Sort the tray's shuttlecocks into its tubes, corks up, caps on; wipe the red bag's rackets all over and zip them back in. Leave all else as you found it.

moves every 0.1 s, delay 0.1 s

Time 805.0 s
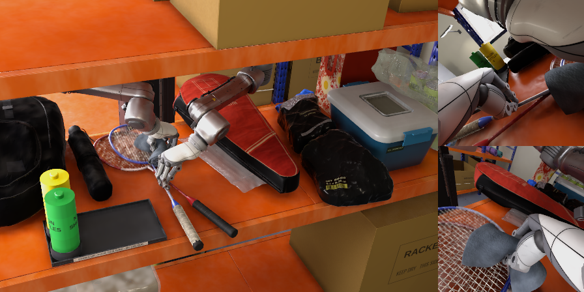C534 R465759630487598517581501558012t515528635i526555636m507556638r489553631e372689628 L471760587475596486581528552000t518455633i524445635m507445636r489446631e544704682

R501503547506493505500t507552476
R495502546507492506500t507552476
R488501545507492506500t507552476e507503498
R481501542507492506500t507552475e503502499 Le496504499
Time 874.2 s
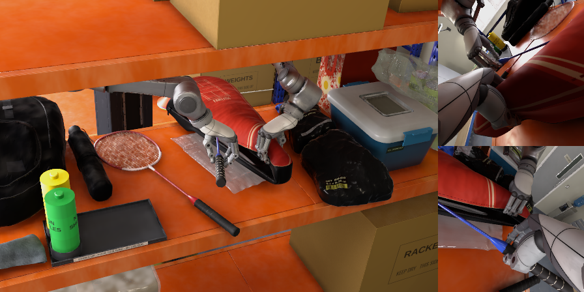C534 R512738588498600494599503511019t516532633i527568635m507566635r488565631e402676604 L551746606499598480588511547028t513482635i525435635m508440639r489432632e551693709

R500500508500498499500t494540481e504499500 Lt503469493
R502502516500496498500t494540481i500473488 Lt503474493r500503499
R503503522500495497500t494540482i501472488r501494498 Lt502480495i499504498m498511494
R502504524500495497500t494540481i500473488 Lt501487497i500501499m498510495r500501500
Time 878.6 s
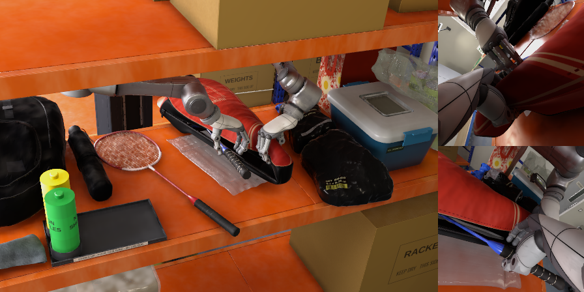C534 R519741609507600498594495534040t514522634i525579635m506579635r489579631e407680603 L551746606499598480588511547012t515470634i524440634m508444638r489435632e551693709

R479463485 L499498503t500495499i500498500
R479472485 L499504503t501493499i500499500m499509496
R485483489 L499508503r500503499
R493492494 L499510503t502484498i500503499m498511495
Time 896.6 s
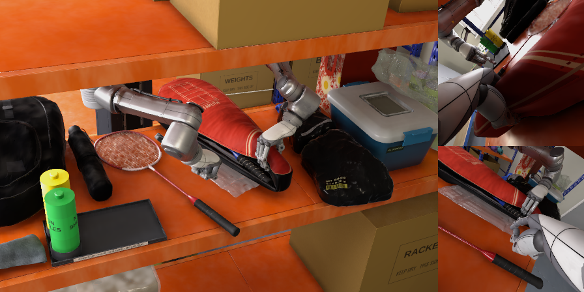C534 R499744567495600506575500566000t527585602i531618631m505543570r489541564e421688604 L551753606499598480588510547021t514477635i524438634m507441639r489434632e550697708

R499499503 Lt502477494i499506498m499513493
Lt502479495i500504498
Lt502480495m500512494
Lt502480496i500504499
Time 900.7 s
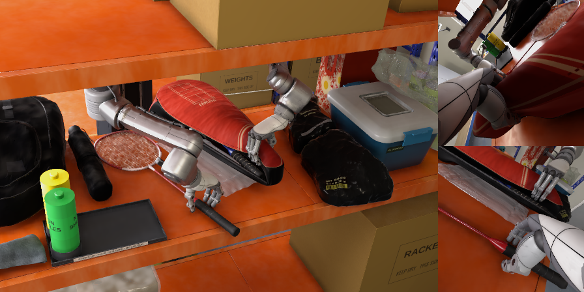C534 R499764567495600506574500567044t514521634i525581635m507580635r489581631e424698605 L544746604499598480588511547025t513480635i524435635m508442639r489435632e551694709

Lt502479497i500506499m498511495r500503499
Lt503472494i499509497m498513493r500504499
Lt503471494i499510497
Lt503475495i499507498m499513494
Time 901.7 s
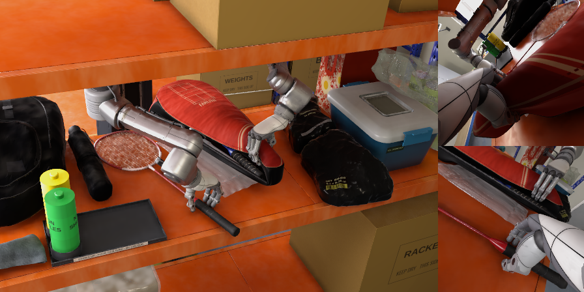C534 R499763567495600506574500567039t514523634i525579635m507578635r489579631e424698605 L544746604499598480588511547020t514476634i524437634m506443638r489435632e550694709

Rt501504500i500496500m500495500r500495500 Lt501487498i500502499m500509496
Ri500496500m500495500r500495500 Lt502480496i499506498m499512494
Rt501504500i500496500m500495500r500495500 Lt503472494i499510497m499514494r500504498
Rt501504500i500496500m500495500r500495500 Lt503471493i499510497m498514493
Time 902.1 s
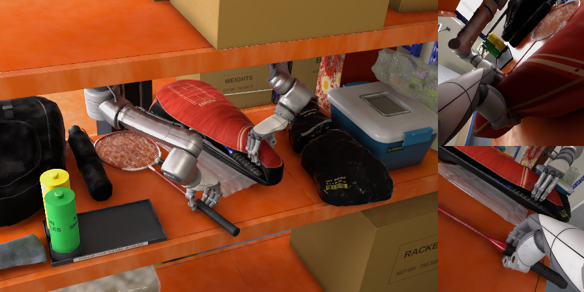C534 R499764567495600506574500567027t515529634i525573635m507572635r489573631e424698605 L544746604499598480588511547025t514480635i524435635m508442639r489434632e550694709

Ri500495500m500495500r500495500 Lt503471492i499510496m498514493
Rt500499500i500495500m500501500r500495500 Lt502476494i499507498m498512494
Ri500498500m500501500r500501500 Lt501482496i500504499m499511495r500502499
Rt502520494i499492497m500494498r500497499 Lt501486497i500502500m499510495
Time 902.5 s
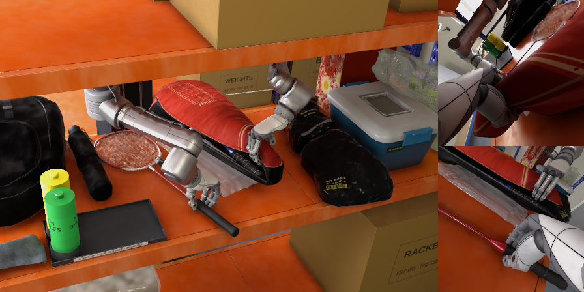C534 R499763567495600506574500567023t515529635i525568636m507568636r489568632e424698605 L544746604499598480588511547011t515470633i524441633m507444638r489436631e550694709

Rt505537486i498484494m499488496r500495498 Lt501490498i500501500m499509496r500501500
Rt506546478i497477490m499486494r500493498 Lt500492498i500499500m499508496
Rt506544479 Lt500493499i500499500r500501500
Rt506544479i497476490m500486494 Lt501492499i500499500m499508496
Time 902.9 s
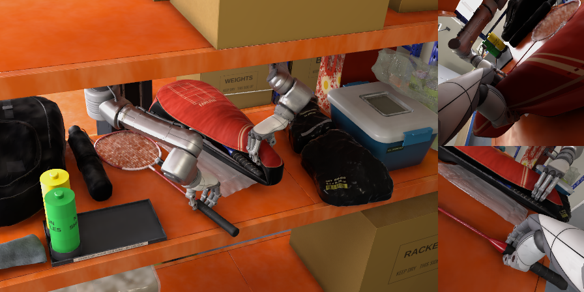C534 R499764567495600506574500567019t516532634i525567635m506568635r489568631e424698605 L544746604499598480588511547019t514476634i524438634m507443638r489434632e550694709

Rt505543479r500493498 Lt501490499
Rt505543479 Lt502486498i500502500
Rt505543478 Lt502479497i500506499m499512495r500503499
Rt505543479 Lt503472494i499509497m499514493r500504499
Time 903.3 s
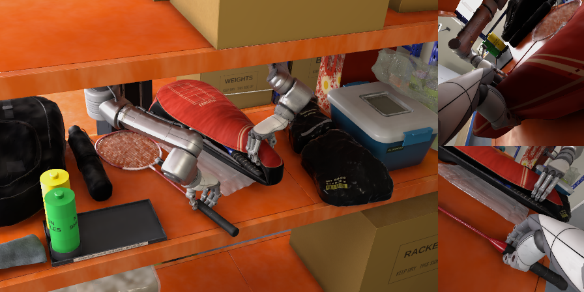C534 R499763567495600506574500567019t516532634i526567635m507568635r489567631e424698605 L544746604499598480588511547029t513483635i524434635m507441639r489433632e550694709

Rt505543479r500492497 Lt503470493i499510496
Rt505543479 Lt503473494i499508497
Rt505543479 Lt502478495r500504499
Rt505543479 Lt502479495
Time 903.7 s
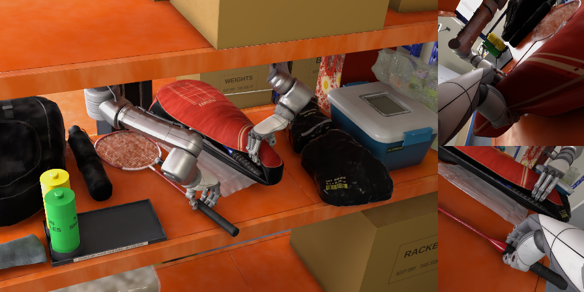C534 R499763567495600506574500567019t516532634i526567635m507568635r489567631e424698605 L544746604499598480588511547017t515474634i524439633m507443638r489434632e550694709

Rt505543479 Lt502481495
Rt505543479 Lt501483496i500503499
Rt505543479 Lt501486497i500502500m499510495
Rt505543479 Lt501489498i500501500
Rt505543479 Lt501490498i500501500m500509496r500502499
Rt505543479 Lt501492499i500499500m500508496
Rt505543479 Lt501491499
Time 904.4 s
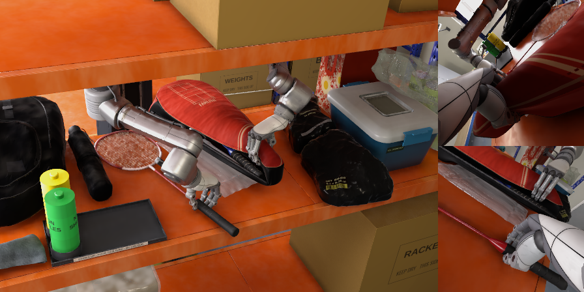C534 R499763567495600506574500567019t516532634i526567635m507568635r489567631e424698605 L544746604499598480588511547021t514477634i524436635m507442638r489434632e550694709

Rt505543479 Lt501489499i500502500
Rt505543479 Lt502482497i500506499m499511495
Rt505543479 Lt503476495i499509497m498513494
R500490502501500501500t505543479 Lt503476495
R500476502502500503500t505543479 Lt502479496
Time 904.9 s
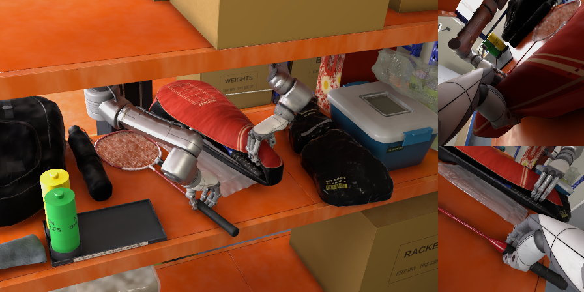C534 R499763567495600506574500567019t516532634i526567635m507568635r489567631e424698605 L544746604499598480588511547024t514479635i525436635m507442639r489434632e550694709

R498461499503501504500t505543479 Lt502479495
R493452495504503505500t505543479r500493498 Lt502478495i499506499m500512494
R483454487504508504500t505543478i496476489r500494498e510476501 Lt502478495
R472464478501514503500t505543478 Lt502479495
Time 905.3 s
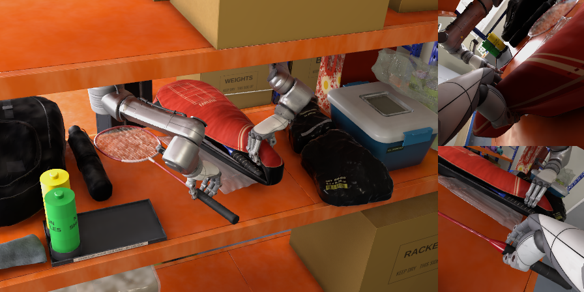C534 R497750565491599510576500565019t516532634i526567635m507567635r489567631e427692605 L544746604499598480588511547018t514475634i524438634m506442638r489434632e550694709

R463472470499517502500t505543478 Lt502482496i500504498
R460478468498518502500t505543479i498475489 Lt501486497i500502499m499511495
R461480468497519502500t505543479 Lt501489498i501500500m499510496
R462481469497519502500t505543479 Lt501491498m499509496r499502499
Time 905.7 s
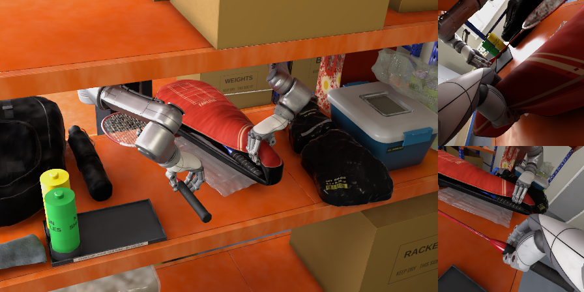C534 R483737553491599512588503547019t516533634i525568635m507567635r489567631e417684603 L543746604499598480588511547017t514474634i524439634m507443638r489434632e550694709

R464481471497518501500t505543479i494477490e486488500 Lt501490499i501500500
R465482472497518501500t505544479 Lt501488498i500501499
R467482474496519502500t506543479 Lt502482497i499504499m498511495
R470483476496519502500t505543479i498475489 Lt502478496i499506498m498512494
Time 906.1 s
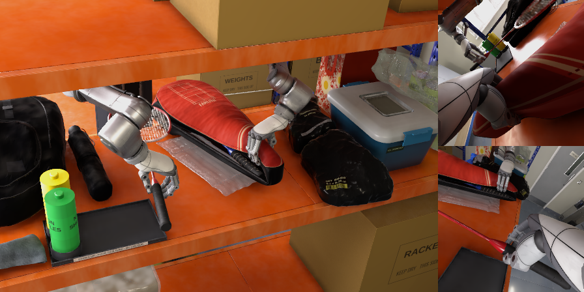C534 R467730540492599510598506521019t516533634i524568635m507567635r489567631e407679603 L544746604499598480588511547026t513481635i525435635m508441639r488433632e551694709

R472484478497518502500t505543479m499486494r500495499 Lt503474495i499508498m498513494
R474485479497518502500t505543479 Lt503473494i499509497m499514493
R475485480497518502500t505543479 Lt503474493
R474485480496518502500t505543479 Lt502478495i500505498m500512494
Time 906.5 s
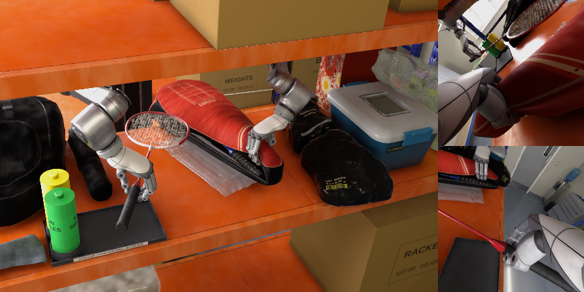C534 R455724529491599508599509493019t516533634i524568635m507567635r489567631e400675604 L544746604499598480588511547019t514476634i524439634m506443638r488433631e550694709

R474485480496519502500t505543479r500494498e496493501 Lt501483496i500503499
R474486481497519502500t505543479e500492501 Lt501485497m499511495
R477486483497517502500t505543479e503494501 Lt501488498i500501500m499510495
R481488486497514501500t505543479e506496499 Lt501491498i500500501m499509495r500501500
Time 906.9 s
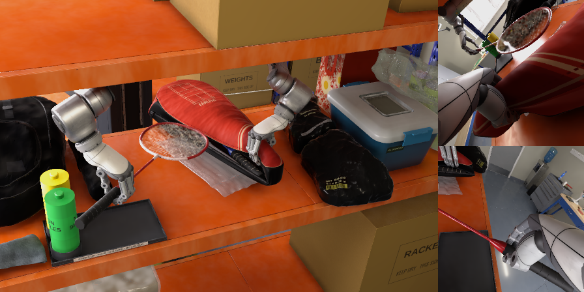C534 R443719520490599506593511466019t516533634i524568635m507567635r488567631e395672605 L544746604499598480588511547016t515473634i524439634m507443638r488434631e550694709

R488492491498509501500t505543479 Lt501492499i500499501m499508496
R494495498t505543479 Lt501491499
Rt505543479 Li500502499
Rt504543479 Lt502483497i499505498m499511495
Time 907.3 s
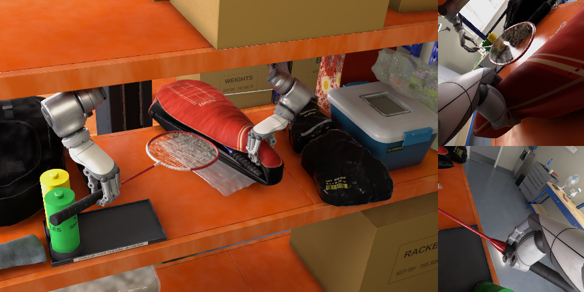C534 R438716515489599505587512453019t516533634i524568635m507567635r488567631e395670606 L544746604499598480588511547027t513481635i525434636m508441639r488433632e551694709

Rt504543479 Lt502480497i499506498r500503499
Rt504543479 Lt503477496i499507498m498512494
Rt504543479 Lt503473494i499509497m498514493r500504499
R500498505t504543479 Lt503472493i499510496
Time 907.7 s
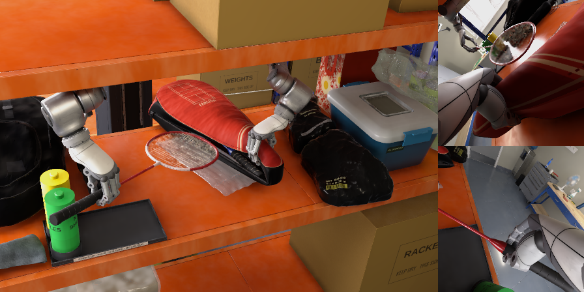C534 R438716515489599505587512453019t516533634i524568635m507567635r488567631e395670606 L544746604499598480588511547026t513480635i524435635m508441639r488433632e551694709

Rt504543479 Lt503475494i499508497
R500498504t504543479 Lt502479495
Rt504543479 Lt502481495i500504499r500503499
Rt504543479 Lt501482496m498511494
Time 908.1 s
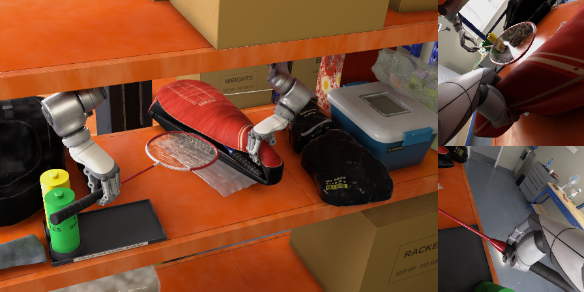C534 R438716515489599505587512453019t516533634i524568635m507567635r488567631e394670606 L544746604499598480588511547015t515473634i524440633m508443638r488434632e551694709

R501498504t504543479 Lt501486497i500502500m498510495
R506499508500499500500t504543479 Lt501488498i500501500r500502499
R510500513499498500500t504543479 Lt501490498i500500501m499509496
R512501514499498501500t503543479 Lt501491499i500499500m499508496r500501499
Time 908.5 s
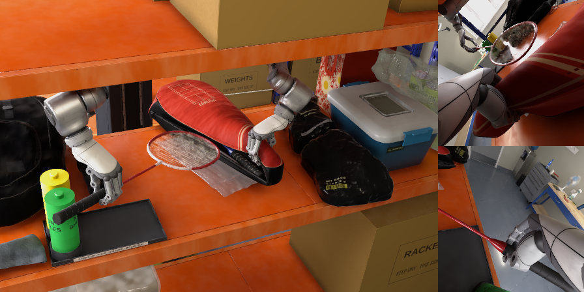C534 R440716516489599505588512454019t516533634i524568635m507567635r488567631e393670606 L544746604499598480588511547019t514475634i524438634m507443638r488434632e551694709

R512501513499498501500t503543479 Lt501491499
R512502512499498500500t503543479 Lt501491499
R510502511499498500500t503543479 Lt502485497i500504499m499511495r500502499
R510502511499499500500t503543479 Lt502479496i500507498m499512494
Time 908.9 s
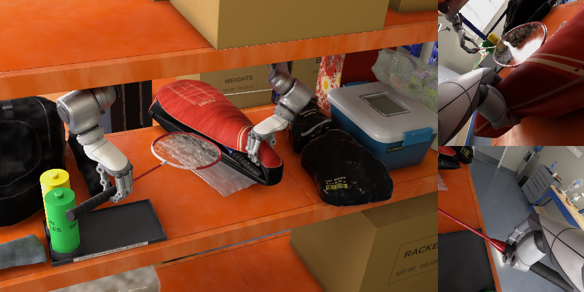C534 R445717520487599502589512456019t516533634i524568635m507567635r488567631e389670607 L544746604499598480588511547027t513481635i524434635m507441639r488432632e550694709

R510502511499499500500t503543479r501495499 Lt503473494i499510497m498514493r500503499
R510502511t503543479 Lt503470493i499511496m498515493r500504499
R510501510500498499500t503543479 Lt503472493i499510497
R510501509t503543479r500494498 Lt502476493
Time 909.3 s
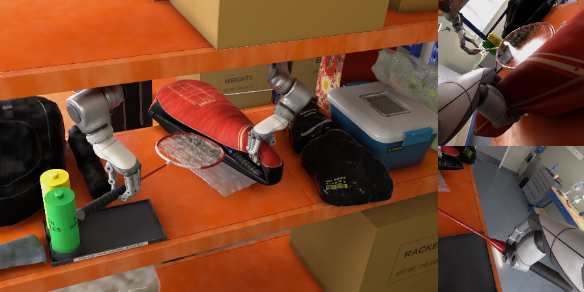C534 R449719524487599500590512457019t516533634i524568635m507567635r489567631e387670607 L544746604499598480588511547015t515472634i524440633m507443638r488433631e551694709

R510501509500498499500t503543479 Lt501482495i499504499m499512494
R510502510t503543479 Lt501488497i500501500m499510495
R510502510500498499500t503543479 Lt500493499i500499501m498509496r500501500
R510502511t502543479 Lt500494499i500498500m498508496
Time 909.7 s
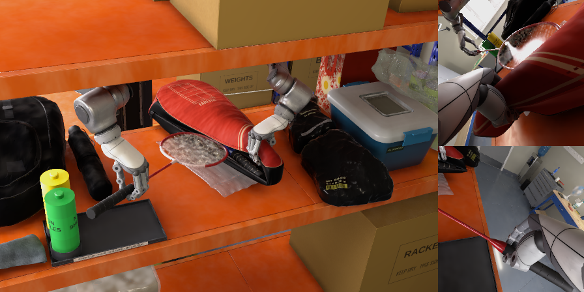C534 R454720526488599500591511460019t516532634i524568635m507567635r489567631e386670607 L544746604499598480588511547014t515472634i524439634m508444638r488434631e550694709

R510502512500498498500t502543479 Lt501493499i500499500m498508496
R510503513t502543479e502501499 Lt501491499i500499500m499508496
R509504513501498499500t502543479e504500499 Lt501490499r500502499
R508504512t502543479 Lt502485498i500502499m499510495
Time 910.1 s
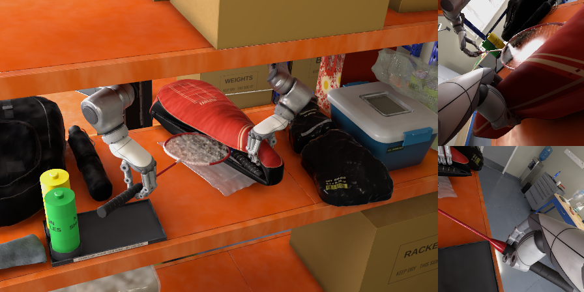C534 R458722530489599499592509462019t516532634i524567635m507567635r489567631e385670607 L544746604499598480588511547028t513482635i524434635m507441639r488432632e551694709

R508504511501499499500t502543479 Lt502479497i500506499m499512495
R504501507501499499500t502543479 Lt503473495i499509497m498513494r500503499
R501499504t502543479 Lt504466492i499512496m498515493r500504499
Rt502543479r500495499 Lt504468492
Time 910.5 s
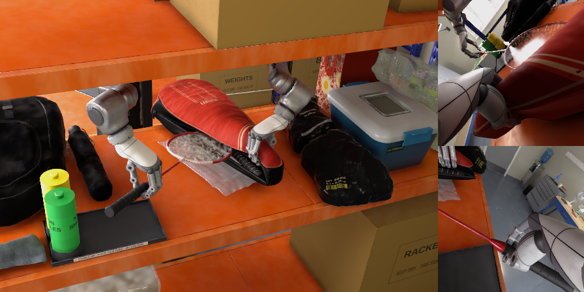C534 R461724533491600499593508464019t516532634i524567635m507567635r489566631e384670607 L544746604499598480588511547023t514479635i524437634m507442639r488432632e550694709

Rt502543479 Lt503474493
Rt502543479 Lt502481495i499504499m499512494
Rt502543479 Lt501487497i500501500m499510495
R499498501t502543479 Lt500491498i500499500m499509495r500502499
R499498500t502543479 Lt500493499i500499501m499508496
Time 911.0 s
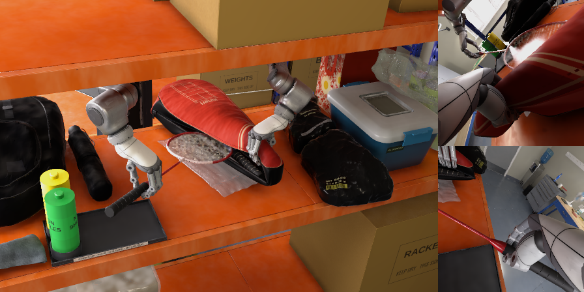C534 R461724533491600499593508464019t516532634i524568635m507567635r489567631e384670608 L544746604499598480588511547013t515471634i524440634m507444638r488434631e550694709

Rt502543479 Lt501493499i500499500r500501500
Rt502543479 Lt501491499m499509496
Rt501543479
Rt501543479 Lt502484497i500503499
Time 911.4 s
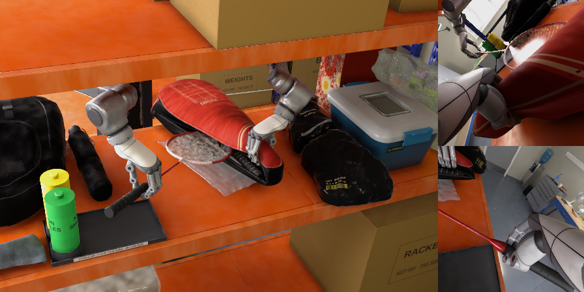C534 R461724533491600500593508464019t516532634i524567635m507567635r489567631e384671607 L544746604499598480588511547027t513481635i524435635m507441639r488432632e550694709

Rt501543479 Lt503477496i500507498m499512494r500504499
Rt501543479 Lt503470494i499510497m499514493
R503499507501499501500t501543479 Lt504463490i498514495m499516491r500506498
R507501514501498502500t501543479 Lt504465490m499516492
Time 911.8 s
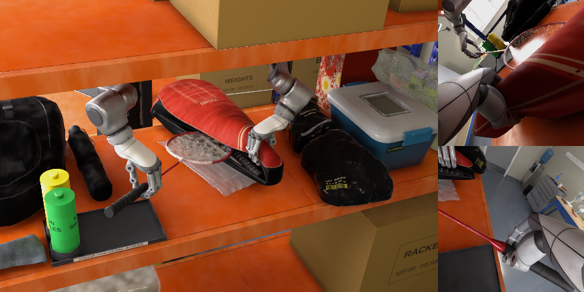C534 R461724533491600500593508464019t516532634i524567635m507567635r489567631e384671607 L544746604499598480588511547020t514476635i524438634m507442638r488433632e550694709

R510502520501497502500t501543479 Lt503474492i499508497m498514493
R511502522502496501500t501543478 Lt501484495i500502499m498510495r500502499
R511502522502496501500t501543478 Lt500491498i501499501m499508496r500501500
R512503521502496501500t501543479 Lt500494499i501498501m501507497
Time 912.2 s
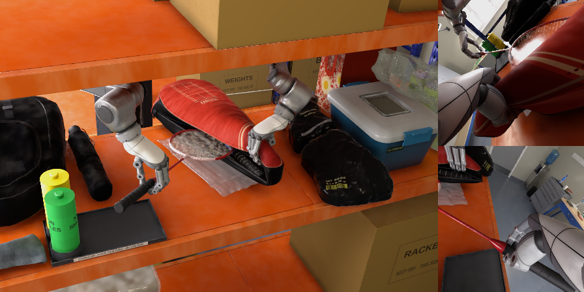C534 R465725540489599500594511469019t516532634i524568635m507567635r489566631e384670608 L544746604499598480588511547009t516468633i523441633m506445637r488435631e550694709

R513504521502496501500t501543479 Lt500495499i501498501r500501500
R514505521502495500500t501543479 Lt500494499i500499501m499508497
R515505521502495499500t501543479e507502499 Lt501492498i500499500m498508496
R515505521501495499500t501543479e507501499 Lt501490499r500502499
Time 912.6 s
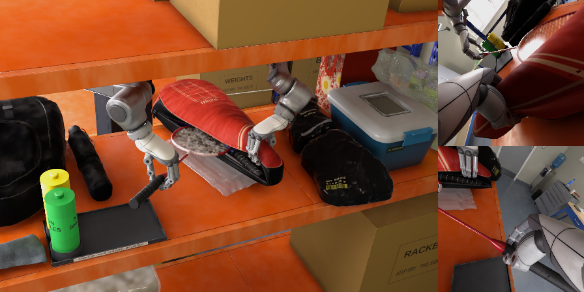C534 R471728548488599501596511475019t516532634i524568635m507567635r489566631e384671607 L544746604499598480588511547026t513480635i524435635m508442639r489433632e550694709

R515504519501495499500t500543479 Li500501500r500502499
R513505518502495499500t500543479 Lt502481498i500505499m499510495
R509503513t500543479r500495498 Lt503471495i499510497m499513494r500504499
R504501507501498500500t500543479 Lt505461490i498516494m499516492r500505498
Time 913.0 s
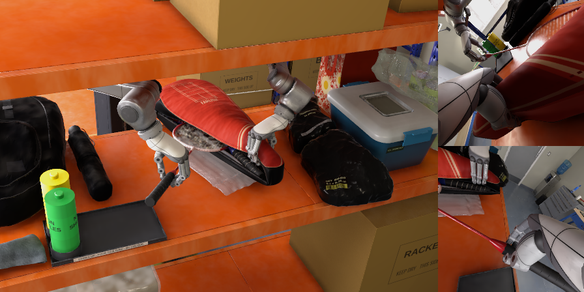C534 R478730555490599502598510481019t516532634i524568635m507567635r489566631e386671607 L544746604499598480588511547030t513484635i524434636m507441639r488432632e550694709

Rt500543479 Lt504463490
Rt500543479 Lt503471492i499509497
Rt500543479 Lt501482495i500503499m498510495r500502500
Rt500543479 Lt500489497i501500500m498508495r500501500
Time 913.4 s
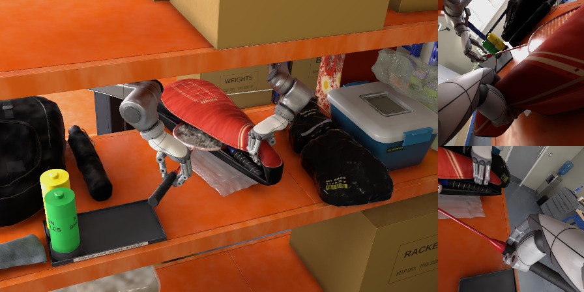C534 R478731555489599502598511482019t516532634i524568635m507567635r489566631e386672607 L544746604499598480588511547008t516468633i523442633m508445637r489435631e550694709

Rt500543479 Lt500493499i501498501m498507497
Rt500543479 Lt500495499i501498501r500501500
Rt500543479 Lt500494499i500498501m499508497r500501500
Rt499543479 Lt501492498
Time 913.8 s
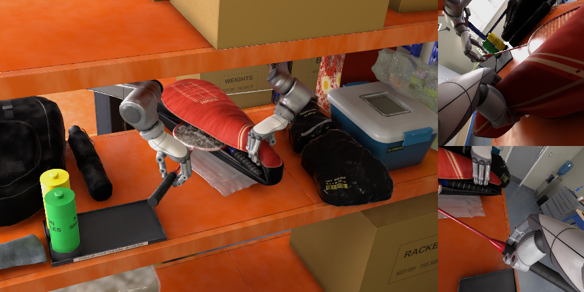C534 R478731555490599502598511482019t516532634i524568635m507567635r489566631e386672607 L544746604499598480588511547022t514478635i525436635m507442639r489433632e550694709

Rt499543479 Lt501490499
Rt499543479m499487495 Lt502487498
Rt499543479 Lt502480497i500505498m498511494r500503499
Rt499543479r501496499 Lt503471495i499509497m498513494r500504499
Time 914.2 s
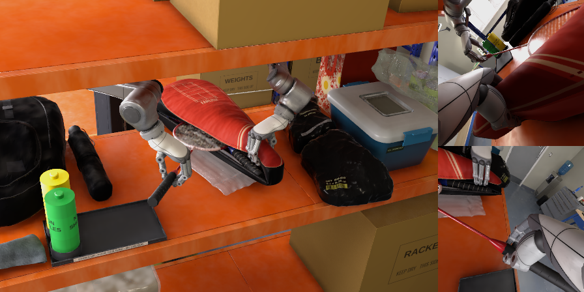C534 R478731555489599502598511482019t516532634i524568635m506567635r489566631e386672607 L544746604499598480588511547030t513484635i524434635m508441639r489432632e550694709

R502499505500499499500t499543479 Lt504463491i499514495m498516492r500505498
R507501511500497498500t499543479 Lt504462489i498514495
R512502517501495498500t499543479 Lt503470492i499509497
R515503520502494498500t499543479 Lt501481495i499503499m497510495r500502499
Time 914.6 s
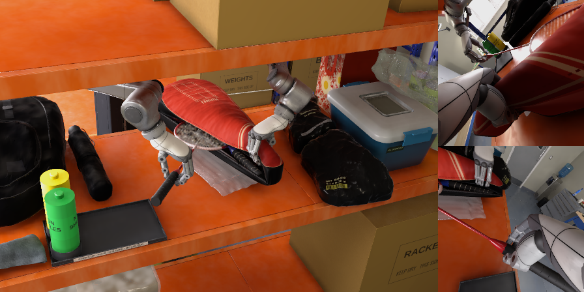C534 R480731557491600501598509484019t516533634i524568635m506567635r489566631e386672607 L544746604499598480588511547007t516468633i524443632m509446637r489434631e550694709

R515503520502493497500t499543479 Lt500490498i500499501m497508496r500501500
R515503520501493497500t498542479 Lt500494499i500497501m497507497
R515503521501494497500t498542479 Lt500496499i500498501m498507497r500501500
R514503521502494497500t498542479e510502498 Lt500494499i500499500m498508496
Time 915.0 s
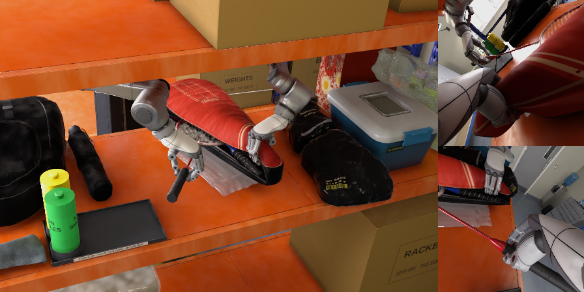C534 R487733565494600502600506493019t516533634i523568635m506567635r489566631e388674606 L544746604499598480588510547017t514474635i524438634m508443638r489433632e550694709

R513503521502494497500t498542479e509504498 Lt501492499i500499500m499508496
R514502522501494498500t498542479e510504498 Lt501490499r500502499
R513502522501494498500t498541479m500486494
R513502522501494498500t498541479 Lt502485498i500503499r500502499
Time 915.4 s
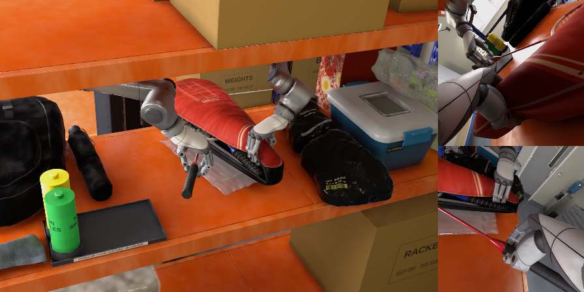C534 R494735573496600503600504501019t516533634i523569635m506567635r489566631e390674605 L544746604499598480588511547030t513483635i524433635m508441639r489432632e550694709

R513502522501494498500t497541479 Lt503480497i500506499m498511495
R513502523501494498500t497541480 Lt503474495i500509498m498513494
R512501522501494498500t497541480 Lt504467492i499512496m498515492r500504499
R511502521502495499500t497541480 Lt504466491i498512495m498515492
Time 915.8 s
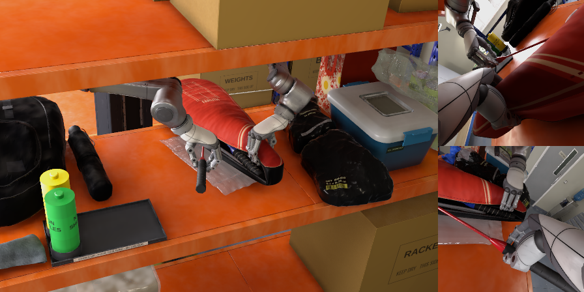C534 R500737581498600503600501509019t516533633i523569636m506567635r489566631e393676605 L544746604499598480588511547025t513480635i525436635m508442639r489431632e550694709

R508501516501496499500t497541480i498473488 Lt503471493i499509497
R504500509501497499500t497541480 Lt502478494i499506498
Rt497541480 Lt501482495i500504499m499511494
Rt497541480r499495499 Lt501487497i500502500m499510495
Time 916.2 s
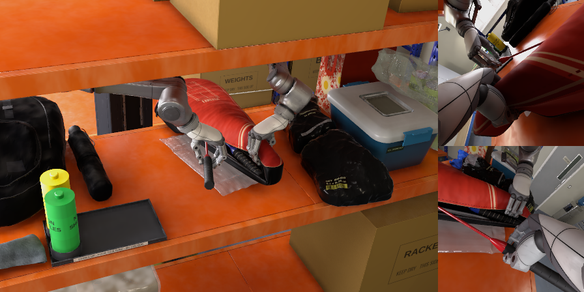C534 R503737586499600504599500514019t516533633i522569635m506567635r489566631e395677604 L544746604499598480588511547011t515470633i524441633m507444638r489433631e550694709

Rt496541480 Lt500491498i500499500m499509496r500502500
R501499505t496541480 Lt500495499i500498501m499508497r500501500
R503500513501497499500t496541480r500495498 Lt500494499i500498500m500508496
R504500519501495498500t496541480 Lt501492499i500499500m500508496
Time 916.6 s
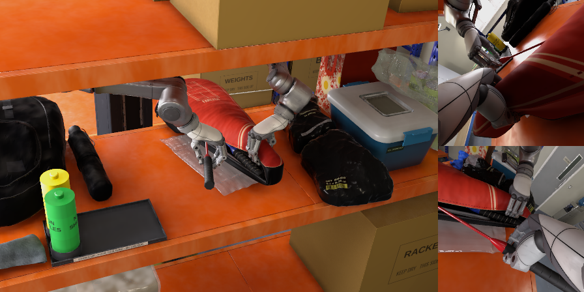C534 R503738587499600504599500514019t516533633i522569635m505567635r488566631e395677604 L544746604499598480588511547023t514478635i524436635m506442639r489432632e550694709

R505500522501494497500t496541480 Li500501500
R505500522501494497500t495541480 Lt502482497i500504499m499511495
R505501522501494498500t495541480r501496499e507502499 Lt503474495i499509498m498513494r500504499
R505501521501494499500t495541480 Lt504466492i499513496m498515493r500505498
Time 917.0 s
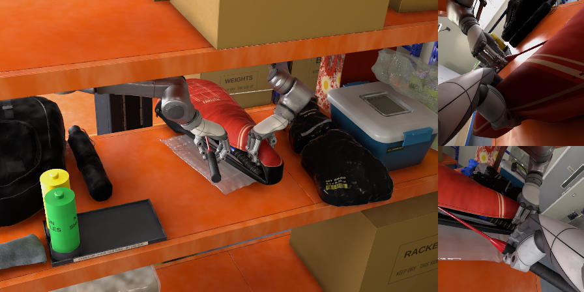C534 R506738595502600504597497523019t516533634i522569635m505567635r488565631e396678604 L544746604499598480588511547029t513482635i524434635m508441639r489432632e550694709

R505501520501494499500t495541480 Lt504462490i498515495m498517492
R504501519502495499500t495541480r500496499 Lt503468491i499511496m499515492
R504501517502496499500t495541480 Lt502477493i499506497m499512493
R504502516501496500500t495541480 Lt501487497i500501500m499509495r500501500
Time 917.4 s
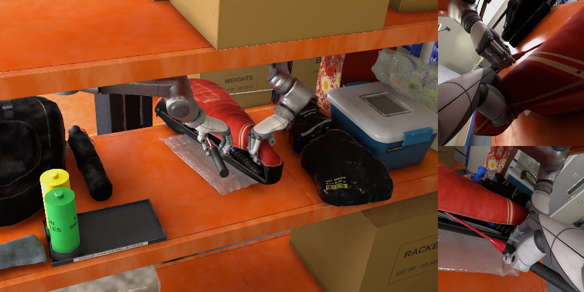C534 R508740603504600506595495530019t516533633i522569635m505567635r489566631e397679604 L544746604499598480588511547006t516467633i524443633m507445637r489434631e550694708

R504502515501495500500t495541480i500473488 Lt500493498i500498501m499508496
R504502515501495500500t495541480 Lt500496499i501497501m500507497
R503502515502496500500t495541480 Lt500495499i501498501r500501500
R502502513501497501500t495542480i497476490 Lt501493499i500499500m500508496
